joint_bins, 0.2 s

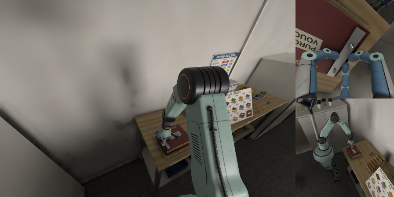R joints 16 29 121 12 28 -118, 393 -97 66, -1 8 -100, -1 100 8, 22, tips 0 -24 132, 13 10 130, -13 10 130. Torso joints 318. Base. Camera 49 174 738, 75 -33 -57, -40 -91 0

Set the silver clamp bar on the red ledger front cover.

128 128 128 128 128 128 43 128 122 130 130 133 129 126 132 129 128 128 128 128
